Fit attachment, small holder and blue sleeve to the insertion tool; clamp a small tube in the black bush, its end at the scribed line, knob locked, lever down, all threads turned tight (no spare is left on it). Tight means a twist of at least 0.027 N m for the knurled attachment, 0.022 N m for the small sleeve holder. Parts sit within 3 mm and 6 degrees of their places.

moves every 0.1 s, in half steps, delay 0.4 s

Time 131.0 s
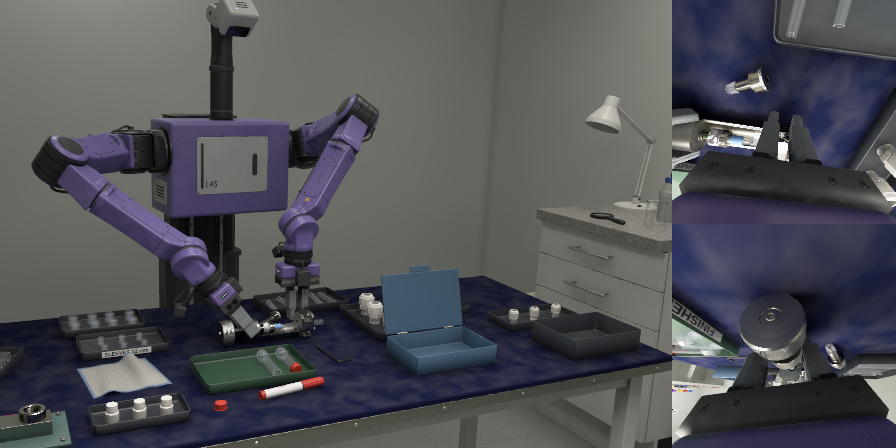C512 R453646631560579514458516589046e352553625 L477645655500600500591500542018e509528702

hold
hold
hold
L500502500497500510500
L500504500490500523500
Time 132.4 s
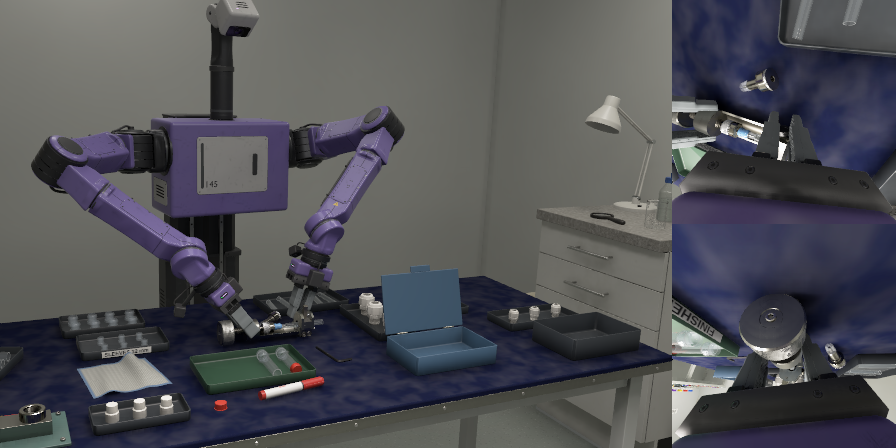C512 R453646631560578514458516589046e352554625 L476645654466593484584538538017e530539716

L498502499479498546500
L501502498479498543500
L503502500483498538511
L504502498488498526500
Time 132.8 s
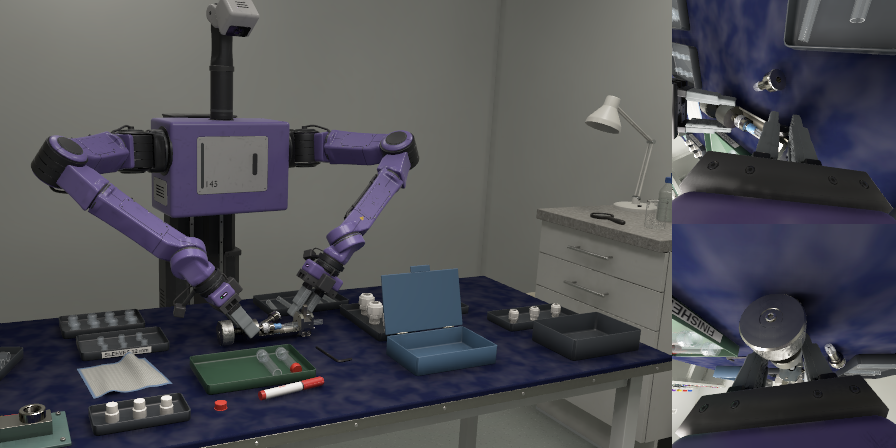C512 R453646632560578514458516589046e352554625 L476644654443578474571563532017e541556730

L504500498495498512500
L501500498502500494500
L500502500510500479500e499464473
L498504499515500468500
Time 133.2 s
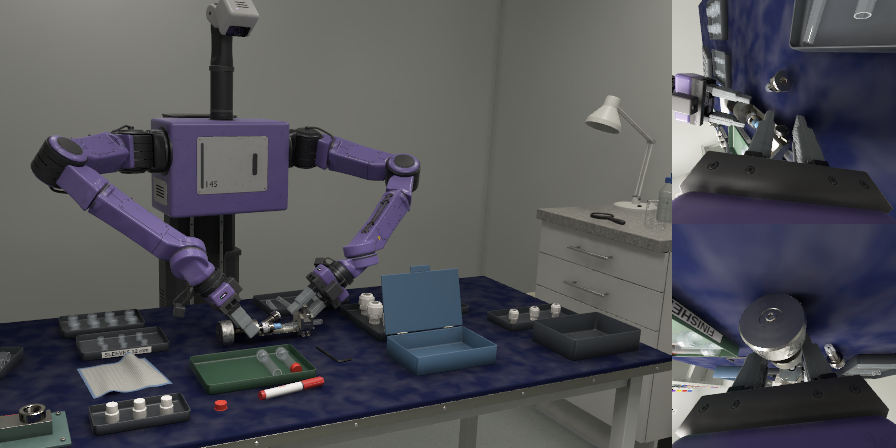C512 R453646632560578514458516589046e352554625 L476645654428561467555580525028e543570740

L500504500518500460500
L501504498519500456500
L503504500521500454500
L503502500521500454500
